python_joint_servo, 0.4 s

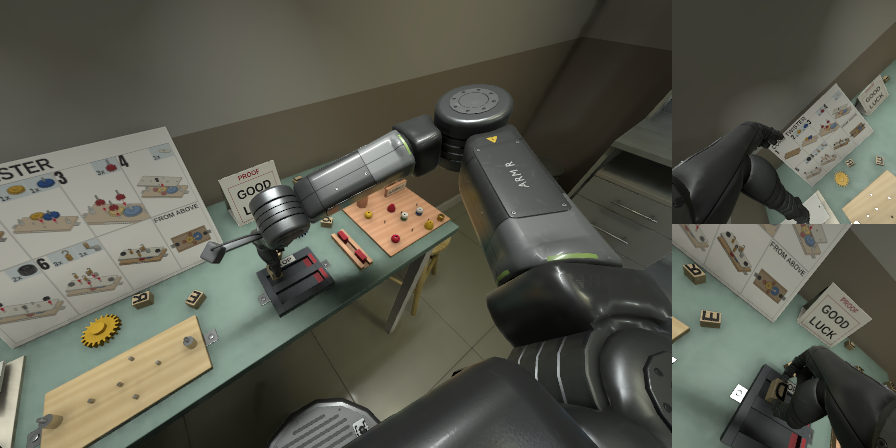R joints 102 29 -109 118 -119 70 -92, 414 -47 62, -15 -2 -99, 98 16 -15, 14, tips 15 27 124, 16 68 125, 7 45 63, -10 42 56, -22 41 51. L joints -3 136 39 87 124 -80 25, 408 314 496, 0 0 -100, -100 0 0, 96, tips 15 12 123, 21 -106 124, 4 -106 125, -13 -107 122, -28 -104 102. Torso joints 307. Base. Head -26 45. Camera 80 -34 526, 62 -31 -73, -43 -90 1
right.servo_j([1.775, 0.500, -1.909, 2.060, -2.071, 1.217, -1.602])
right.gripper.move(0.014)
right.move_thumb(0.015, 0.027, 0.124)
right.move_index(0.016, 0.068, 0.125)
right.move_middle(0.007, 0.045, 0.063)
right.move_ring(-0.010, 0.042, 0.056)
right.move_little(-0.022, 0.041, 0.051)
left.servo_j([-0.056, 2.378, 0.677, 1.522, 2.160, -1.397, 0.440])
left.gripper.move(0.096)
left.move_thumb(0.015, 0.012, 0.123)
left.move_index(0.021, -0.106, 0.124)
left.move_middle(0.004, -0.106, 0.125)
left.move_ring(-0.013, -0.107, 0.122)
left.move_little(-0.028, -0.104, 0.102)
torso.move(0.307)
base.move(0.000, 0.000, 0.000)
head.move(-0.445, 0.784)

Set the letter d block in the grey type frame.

right.servo_j([1.757, 0.493, -1.916, 2.054, -2.093, 1.218, -1.579])
right.gripper.move(0.000)
right.move_thumb(0.017, 0.047, 0.118)
right.move_index(0.018, 0.047, 0.118)
right.move_ring(-0.010, 0.043, 0.055)
right.move_little(-0.022, 0.042, 0.051)
